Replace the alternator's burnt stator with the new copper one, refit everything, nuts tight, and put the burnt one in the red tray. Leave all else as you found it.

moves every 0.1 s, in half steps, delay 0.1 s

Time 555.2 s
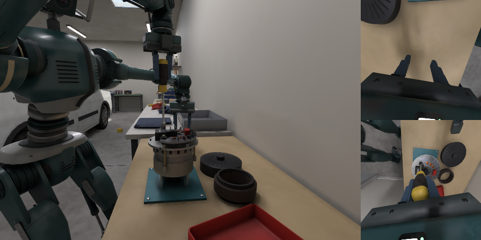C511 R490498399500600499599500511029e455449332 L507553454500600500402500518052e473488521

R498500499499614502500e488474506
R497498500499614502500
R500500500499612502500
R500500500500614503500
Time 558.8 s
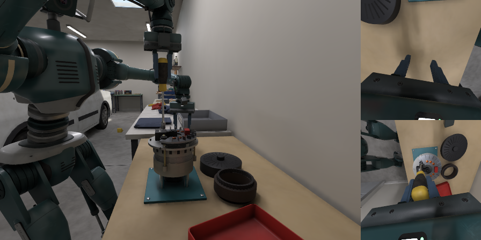C511 R490496399500600499590501544029e456451333 L507553454500600500402500518052e473489521

R499500502501388498500e508518499
R499500502501386498500
R500500500500386500500
R502500501500386500500
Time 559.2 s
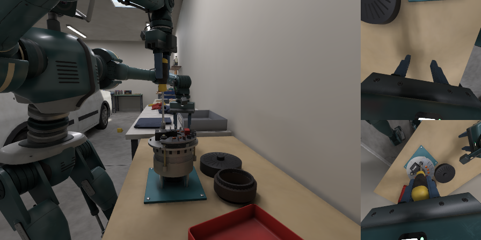C511 R490496399501600499517501599029e458456332 L507553454500600500402500518052e473489521

R502500501501388498500e507518498
R500500500501388498500
R500502500500394500500
R499508502500432500500
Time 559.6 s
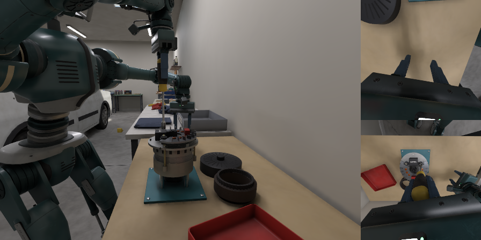C511 R490496400501600500449500586029e459460332 L507553454500600500402500517052e473488521

R500510500
R500510500500496500500
R503510500500500500500
hold
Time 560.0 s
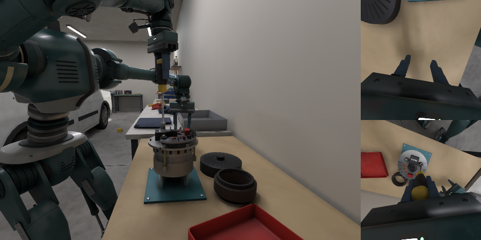C511 R490497400501600500439500580029e460461332 L507553454500600500402500518052e473488521

hold
R500510500500548500500
R500510500500594500500e494484498
R501510498499614502500e491480496
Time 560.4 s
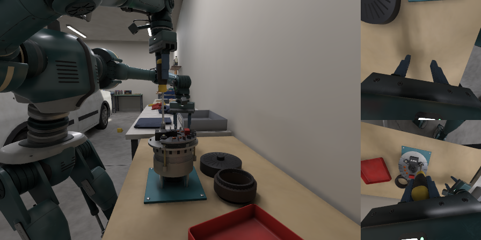C511 R490497400501600500478500598029e459459332 L506553454500600500402500518052e473489521

R501512498499614502500e493482500
R501512498499616502500
R501512498499616502500
R500512497499616502500
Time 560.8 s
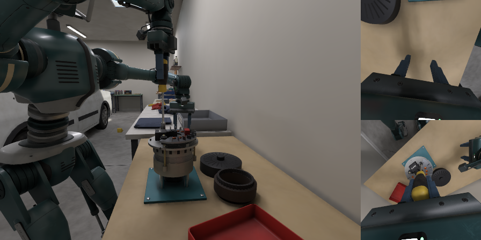C511 R490497400501600500558500581029e457455332 L506553454500600500402500518052e473489521

R500512497499616502500
R500512497498614503500
R501512498498616503500e489476504
R500512497498616503500e489474504
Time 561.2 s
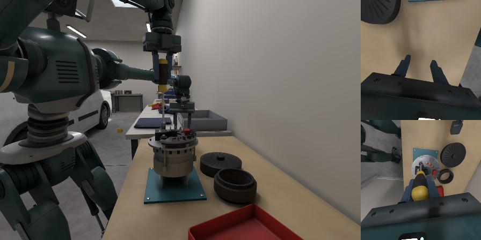C511 R490497399500600500599500512029e455450332 L507553454500600500402500518052e473489521

R498512499498616503500e489476504
R498512499498616503500e489478504
R498512499498616503500e488478506
R498512499499614504500e488476506
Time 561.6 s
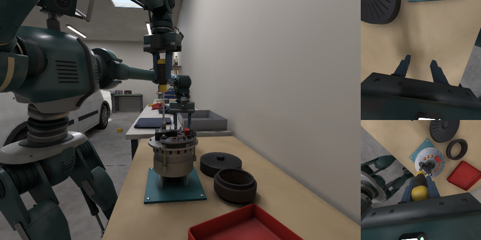C511 R490497399500600500575500434029e453445333 L507553454500600500402500518052e473489521

R498512499499614504500
R498512499499616504500
R498512499499616504500
R497512500499616504500
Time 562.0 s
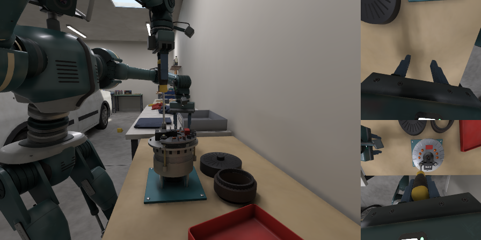C511 R490497399500600500511500401029e449439335 L507553454500600500402500518052e473488521

R497512500500616503500
R497512500500616503500e480470517
R500512500502616504500e477468520
R500510500500616503500
